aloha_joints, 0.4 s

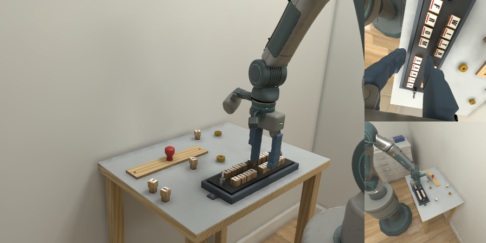R joints 25 18 129 1 31 69, 403 -174 65, 3 0 -100, 100 -9 3, 44. Torso joints 109. Camera -35 643 494, 63 -70 -34, -74 -67 2
[0.441, 0.323, 2.247, 0.016, 0.545, 1.202, 0.48, 0.109]

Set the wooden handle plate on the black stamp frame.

[0.297, 0.390, 2.031, 0.022, 0.705, 0.849, 0.48, 0.109]
